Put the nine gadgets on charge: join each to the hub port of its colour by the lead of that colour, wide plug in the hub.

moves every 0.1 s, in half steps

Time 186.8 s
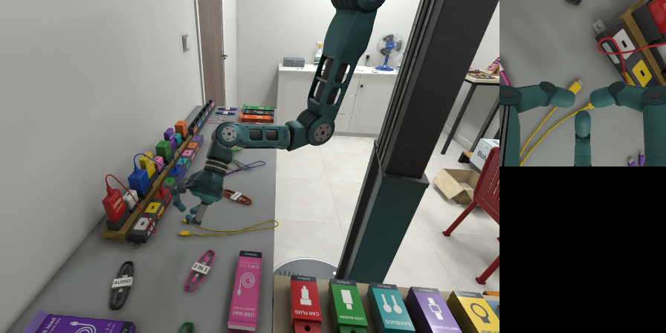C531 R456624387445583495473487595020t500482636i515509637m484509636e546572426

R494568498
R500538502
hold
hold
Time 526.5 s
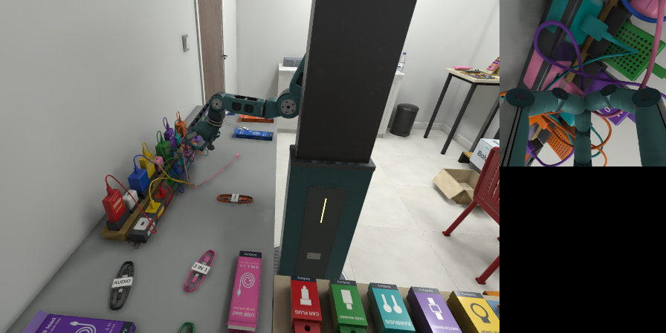C531 R435623498417555509445417507001t500494634i509505637m491505637e537572477

R508514492500504504500
R504512496
R496508504
R491504511
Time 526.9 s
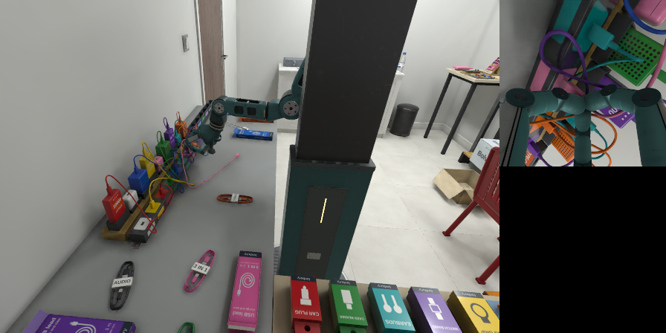C531 R436625497416554511447416508001t500494634i509505637m491505637e539572477

R485500519
R483500523
R481500525
R481500523
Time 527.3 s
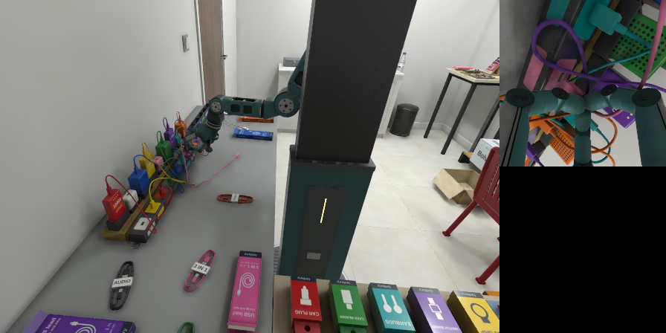C531 R433625502416554511447416508001t500494634i509505637m491505637e535570479

R485500521
R487500519
R493500514
R496498506
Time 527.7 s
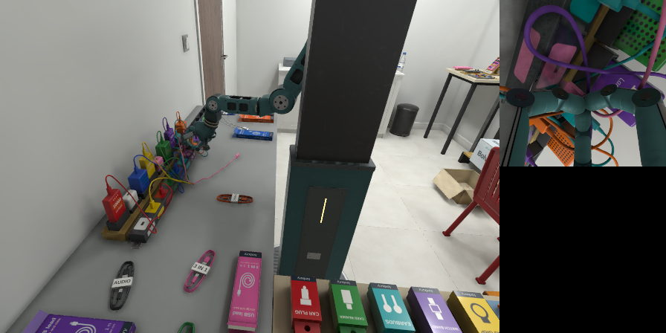C531 R430625506416554511447416508001t500494634i509505637m491505637e531569481

R502496498
R505494490
R513490481
R517486477
